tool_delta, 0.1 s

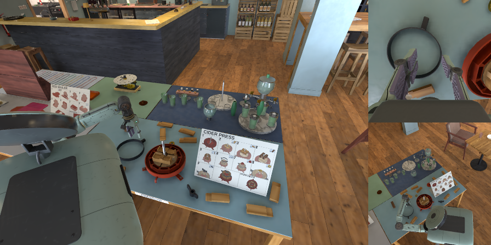R -344 815 930, 5 100 6, 92 -2 -38, 48. Base. Camera 952, -2 62 79, 100 4 0

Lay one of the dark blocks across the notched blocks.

R532457509500499501500 B500500500
